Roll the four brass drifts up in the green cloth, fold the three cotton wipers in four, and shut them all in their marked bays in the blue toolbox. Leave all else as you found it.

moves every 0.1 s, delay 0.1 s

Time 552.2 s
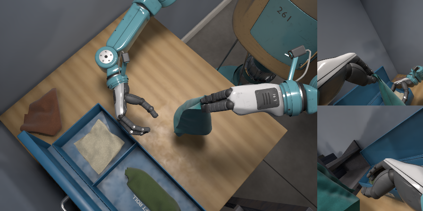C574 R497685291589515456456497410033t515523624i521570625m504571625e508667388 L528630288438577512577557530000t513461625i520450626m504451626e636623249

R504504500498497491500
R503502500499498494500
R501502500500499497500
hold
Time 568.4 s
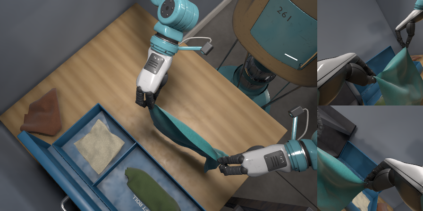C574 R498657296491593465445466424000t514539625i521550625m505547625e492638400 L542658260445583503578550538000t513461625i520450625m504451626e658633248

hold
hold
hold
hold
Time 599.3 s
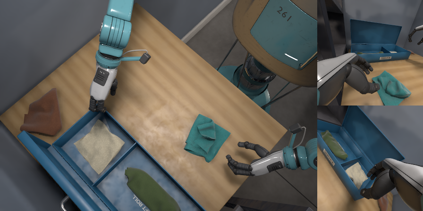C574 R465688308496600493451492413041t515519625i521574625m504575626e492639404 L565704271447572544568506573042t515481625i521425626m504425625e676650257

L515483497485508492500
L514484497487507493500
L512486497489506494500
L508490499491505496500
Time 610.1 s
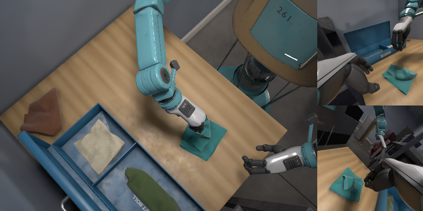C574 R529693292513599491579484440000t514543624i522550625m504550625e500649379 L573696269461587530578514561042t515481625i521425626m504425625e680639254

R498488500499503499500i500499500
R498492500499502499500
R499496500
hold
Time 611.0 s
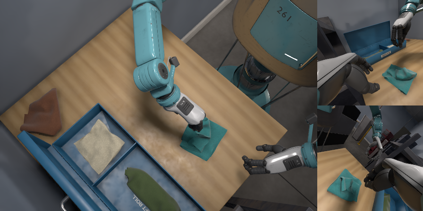C574 R528692292512599491579485440000t514542624i523551625m504550625e500649379 L573696269461587530578514561042t515481625i521425626m504425625e680639254

R499526499503494504500t500490500i500510501m500509500
R500526499502495504500t500495500i499505500m500504500e507504490
R500525500502496504500t501492500i499508500m500508500
R499525500501497503500t501497500i499503500m500504500
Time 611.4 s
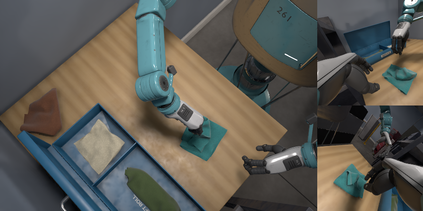C574 R527703292507600495584491446010t514534624i523559625m504558625e503651375 L573696269461587530578514561042t515481625i521425626m504425625e680639254

R500526500501498502500t501492500i499508500m500508500
R500525500t500492500i499508500m500508500
R501525500t501494501i499506500
R501525499
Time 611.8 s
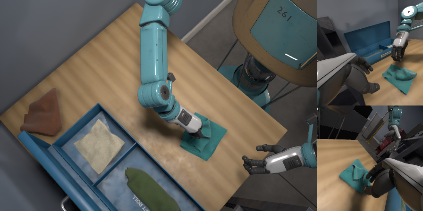C574 R527714292505600497585494448026t514526624i521568625m504567625e507655373 L573696269461587530578514561042t515481625i521425626m504425625e680639254

R502523498
R502519498
R502514499
R501510499
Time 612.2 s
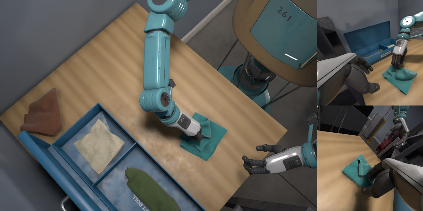C574 R528723292505600497585494448030t515525625i521569625m504569625e510659371 L573696269461587530578514561042t515481625i521425626m504425625e680639254

R500505500500499500500
hold
R501500500
hold
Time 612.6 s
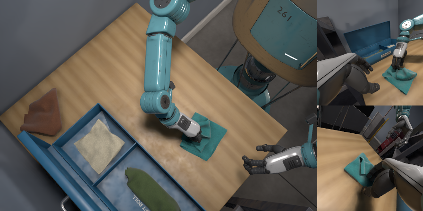C574 R528725292505600497586494449030t515525625i521569625m504569625e511660370 L573696269461587530578514561042t515481625i521425626m504425625e680639254

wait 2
R500501500
R500502500
R500504500
R500504500
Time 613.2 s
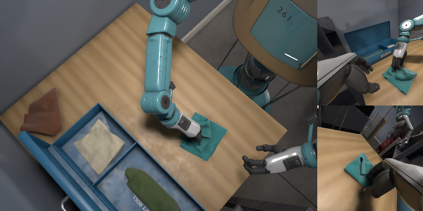C574 R528726292505600497586494449030t515525625i521569625m504569625e511660370 L573696269461587530578514561042t515481625i521425626m504425625e680639254

R500504500
R500504500m500501501
Ri500501500
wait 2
Rt499500500m500502501
Ri500502500
hold
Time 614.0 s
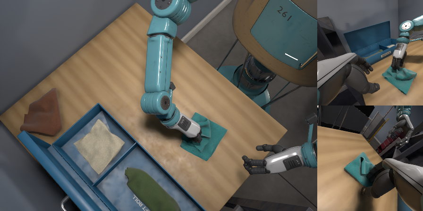C574 R528726291505600497586494449030t515524625i521569625m504568625e512660370 L573696269461587530578514561042t515481625i521425626m504425625e680639254

hold
Rm500503502
Ri501501501
R500504500
hold
R500505501t500506500i500496500m500496501
R500505501500500500500i500494500m500495500
R499504501500500499500m500495500
Rt500505500i500494500m500495500
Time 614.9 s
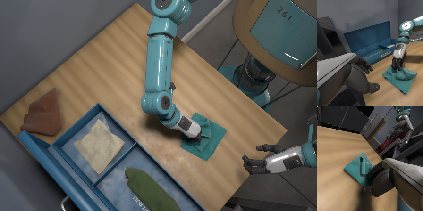C574 R529726291507600496586492449021t515529625i521566626m504564625e512660370 L573696269461587530578514561042t515481625i521425626m504425625e680639254

R499504502500500499500t500505500i500493500m500495500
R499505501t500505500i500493500m500495500
R498505502500500499500t500505500i500492499m500495500
R498505502t500505500i500497499m500495500
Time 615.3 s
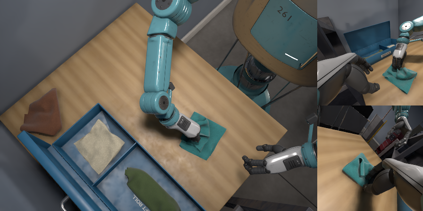C574 R529726291509599495586490449011t515533625i522561626m504558625e512661370 L573696269461587529578514561042t515481625i521425626m504425625e680639254

R498506502500501500500t500506500m500495500
R498506502499500500500t500506499m500495500
R499505502500500499500t500507499m500495499
Rt500507499m500494499
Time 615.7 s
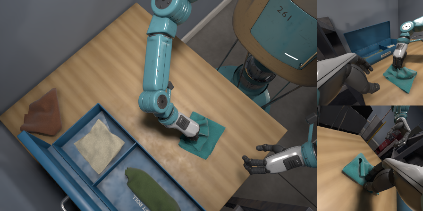C574 R528726291510599494585489449005t515537625i522560626m504554626e512661370 L573696269461587529578514561042t515481625i521425626m504425625e680639254

Rm500499500
R500506501i499497499m500499499
Rt501509497i499494498m500497498
R500505501t501512496i499492498m500496498
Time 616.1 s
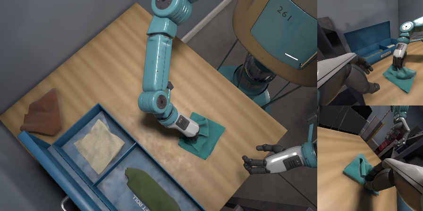C574 R528726291510599494585489449001t515540625i521558625m504553625e512661370 L573696269461587529578514561042t515481625i521425626m504425625e680639254

hold
hold
hold
hold
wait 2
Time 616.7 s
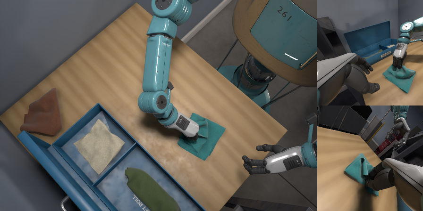C574 R528726291510599494585488449000t515545623i521554624m504551624e512661370 L573696269461587530578514561042t515481625i521425626m504425625e680639254

hold
R500501500
R499501501
R499499501
R500496501m500498500
R500492500
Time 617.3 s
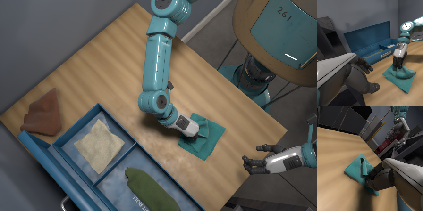C574 R528726292510599495585489449000t515545623i521555625m504550624e512661371 L573696269461587530578514561042t515481625i521425626m504425625e680639254

R500490500
Rm500498499
R500498500
hold
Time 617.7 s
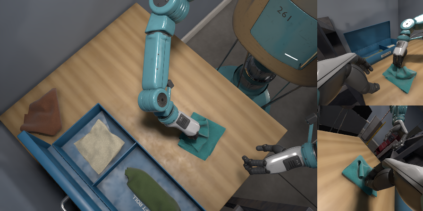C574 R528723292510599495585489449000t515545623i521555625m504550625e511660371 L573696269461587530578514561042t515481625i521425626m504425625e680639254

hold
R499499502500500501500
R498497504500501501500t500501500i500499500m500500501
R497496507501502502500m500500501
R498496508501502503500t500501500m500499500
R498496509501501503500
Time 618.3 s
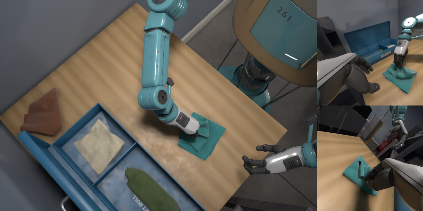C574 R527722294507600495584491447000t515544624i521556625m504550626e508659375 L573696269461587530578514561042t515481625i521425626m504425625e680639254

R499497510502501502500t500502499i500498499
R501500509502502502500
R503502509502502502500
R504504509502502502500t500506498i500496499m500498499
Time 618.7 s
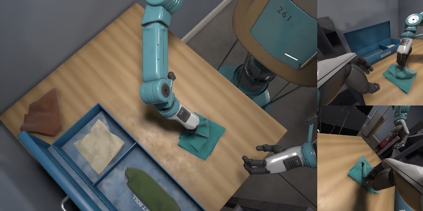C574 R527721298503600497583496445000t515544624i521555625m504550625e506659379 L573696269461587530578514561042t515481625i521425626m504425625e680639254

R504505509501502502500t501507498i500495499
R503506507501502502500t500504499i500496499m500500499
R503506506t500498500i500499500m500503500
R502506503501500501500t500493500i500501500m500507500
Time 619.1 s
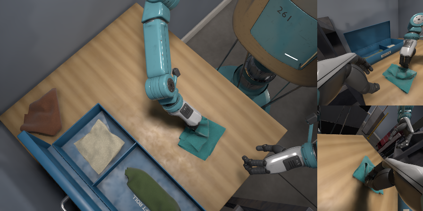C574 R529723301500600499582499443000t515545624i521555625m504550625e505660382 L573696269461587530578514561042t515481625i521425626m504425625e680639254

R502505501m500505500
R503503499t500492501i500504500m500507501
R503502499t500495501i500503501m500503501
R503501498t500494500i500507500m500506500
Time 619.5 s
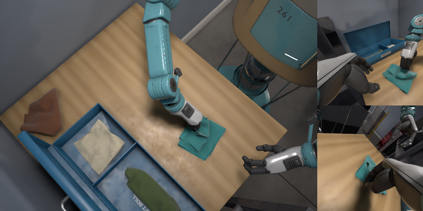C574 R530725302500600500582500443004t515537624i521556625m504557625e505660382 L573696269461587530578514561042t515481625i521425626m504425625e680639254

R504500497t500497500i500504500m500503500
R505500496t500493500i499509500m500507500
R506500496t500497500i500503500m500502500
R506500496t500493500i500506500m500507500
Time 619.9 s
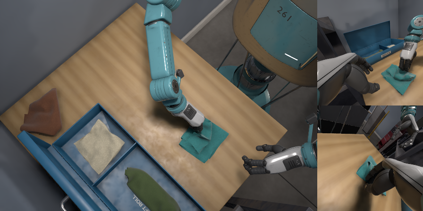C574 R532725300500600500582500443016t515532624i521563625m504562625e506661380 L573696269461587530578514561042t515481625i521425626m504425625e680639254

R506500496t500498500i500501500m500502500
R505500495t500493500i500506500m500507500
R505500496t500498500i500502500m500502500
R504500497t500492500i500507500m500507500
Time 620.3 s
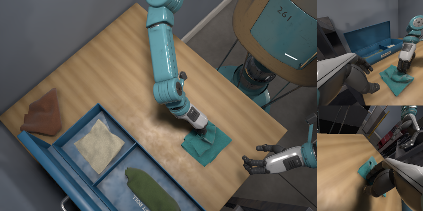C574 R534725298500600500582500443026t515526624i521567625m504567625e507661378 L573696269461587530578514561042t515481625i521425626m504425625e680639254

R504500497t500498500i500502500m500502500e500497497
Rt500493500i500507500m500507500
R502500498
hold
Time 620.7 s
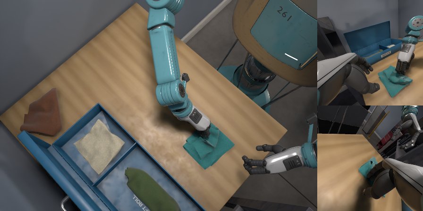C574 R535725297500600500582500443037t515521624i521573625m504573625e507660377 L573696269461587530578514561042t515481625i521425626m504425625e680639254

hold
hold
hold
R500497500 L500500500500500499500
R500494500 L499500500
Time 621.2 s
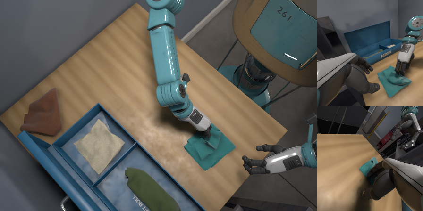C574 R536725297500600500582500443042t515518624i521576625m504576625e507660377 L573696269462588529578514561042t515481625i521425626m504425625e679639254

R499491500 L498500500499500498500
R499489500 L498501501498500498500
R496487501500501499500 L497501501498500497500
R493485502500503499500 L497501501498499497500
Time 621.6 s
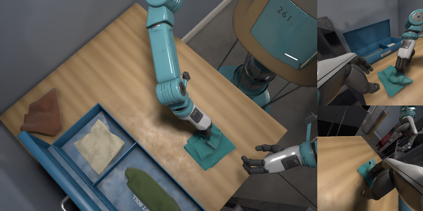C574 R535720297500600500582500442042t515518624i521576625m504576625e506658378 L572697269464589528579512561042t515481625i521425626m504425625e677639254

R487483504499505499500 L495502501498499496500
R481482505499506499500 L494504502497499496500
R476481505499507498500 L491507502496499494500
R474481506499508498500 L489509502496499493500
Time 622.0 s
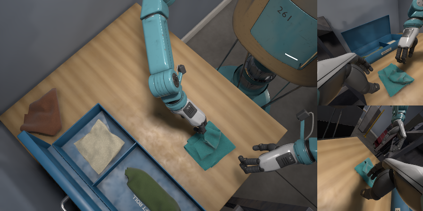C574 R528712299502600498576497435042t515518624i521576625m504576625e502655383 L570699270470593523578510561042t515481625i521425626m504425625e672641252

R473483506500508499500 L486511503495499492500
R474483506500508499500 L484512504495499491500
R473485506500509500500 L484514504494498491500
R472486505499509500500 L484515504494498491500
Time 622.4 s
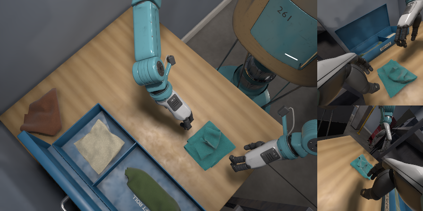C574 R516705302503600497568496426042t515518624i521576625m504576625e498652389 L564704271482597516578505562042t515481625i521425626m504425625e659645251

R470486505499510500500e492489512 L484516505495499491500
R467486506500511499500 L484516504495499491500
R465486506500512499500 L486516504495499492500
R464486506500512500500 L487515503495499494500e473504505
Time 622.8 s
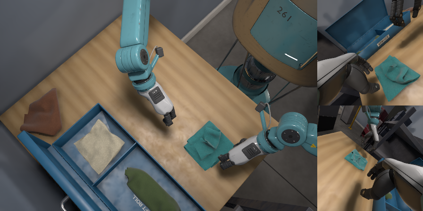C574 R502699304503600496555495417042t515518624i521576625m504576625e495647395 L558711272494599508577499564042t515481625i521425626m504425625e645649252

R466487506500511500500 L490514503496500495500
R468489505499510500500 L493513503497500496500
R472491504499509500500 L496514502498500498500
R476492503500508500500 L498514502498500499500
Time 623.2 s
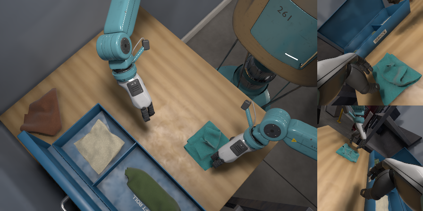C574 R489694306503600495542494409042t515518624i521576625m504576625e494645398 L555717273500600504577498564042t515481625i521425626m504425625e638651255

R483494502500506500500 L499513501
R489496502500504501500 L499513502499500499500
L498513501
L498511501
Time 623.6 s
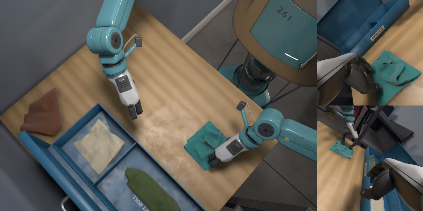C574 R483692307502600495536494407042t515518624i521576625m504576625e494643398 L554723274501600502577498564042t515481625i521425626m504425625e636654256

L499508500499500500500
L500505500
R500500500 L500503500
hold
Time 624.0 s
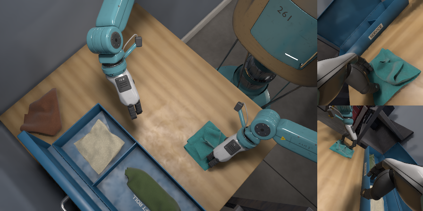C574 R484692307502600495536495407042t515518624i521576625m504576625e494643398 L554725274501600501577498564042t515481625i521425626m504425625e635655257

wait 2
L500501500
L500502500
L500504500
L500505500
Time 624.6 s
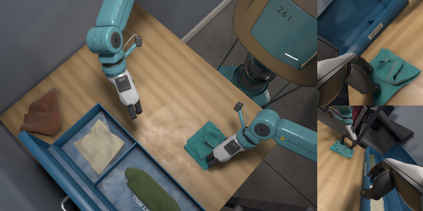C574 R483692307502600495536495407042t515518624i521576625m504576625e494643398 L554726274501600501577498564042t515481625i521425626m504425625e635656258

L500505500
L500505501
Lt501493500i500505500m500504500
L501505501501500499500
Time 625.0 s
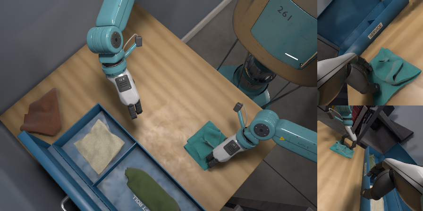C574 R484692307502600495536495407042t515518624i521576625m504576625e494643398 L554727274500600500577499564041t514482625i521426625m504426625e635656258

Lm500504501
Lt500494500i500505500m500504501
L502504501t500495500i500505500m500504501
Lt500495500i500505500m500505500
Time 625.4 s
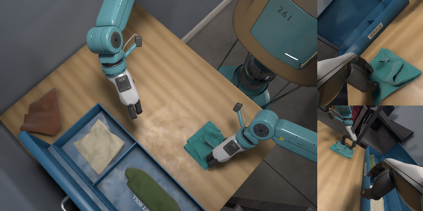C574 R484692307502600495536495407042t515518624i521576625m504576625e494643398 L553726274500600501577499564029t515474625i521430625m504431625e635656258

L502505501t500495500i500506500m500505500
Lt500495500i500506500m500505500
Lt500494500i500506500m500505500
Lt500494499i500506499m500505500
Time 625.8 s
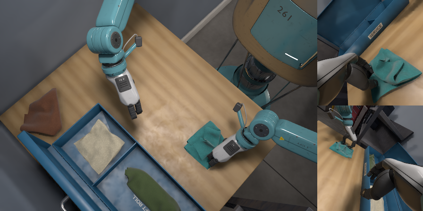C574 R484692307502600495536495407042t515518624i521576625m504576625e494643398 L553726274500600501577499564018t515469625i521436626m504437625e635656258

Lt500494499i500506499m500505500
Lt500494500i500506500m500505501
Lm500504500
Lt500495500i500505500m500505500
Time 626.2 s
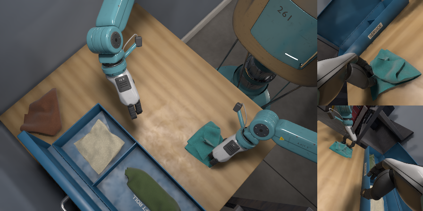C574 R484692307502600495536494407042t515518624i521576625m504576625e494643398 L553726274501600501577499564008t515465625i521441626m504442625e635656258

Lt500496499i500507499m500506499
Lt500498499m500506500
Li500507500m500500499
L502504501i500506499m500499500
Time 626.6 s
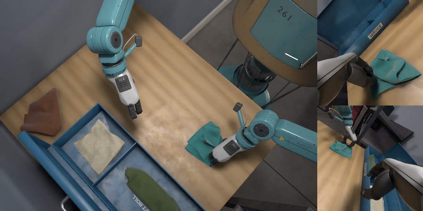C574 R484692307502600495536495407042t515518624i521576625m504576625e494643398 L553726274501600501577499564004t515465625i521446626m504446626e635656258

L502504501
Lt500493498i500503498m500503499
Lt501489497i499506498m500505499
L501505501t501487496i499507497
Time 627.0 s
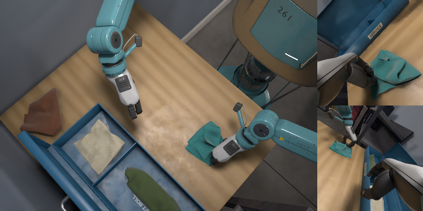C574 R484692307502600495536495407042t515518624i521576625m504576625e494643398 L554726274501600501577499564004t515465625i521447626m504446625e635656258

hold
L502505500
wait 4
L501502500t501483494i499510496m501505498
Lt502481494i499511496
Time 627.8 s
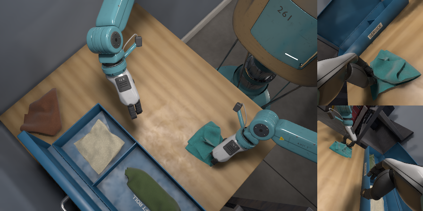C574 R484692307502600495536494407042t515518624i521576625m504576625e494643398 L553726274501600501577499564002t515464625i521447626m504447625e635656258

L501501500i499511495
L502499500
L501497500t502482493i500512495m500506497
L500494500
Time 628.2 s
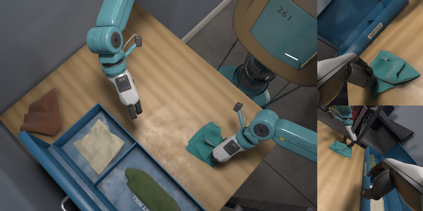C574 R484692307502600495536495407042t515518624i521576625m504576625e494643398 L554726274501600501577498564001t515462625i520446626m504447625e636656258

L500491500
L500489500
L499488500
L498489501
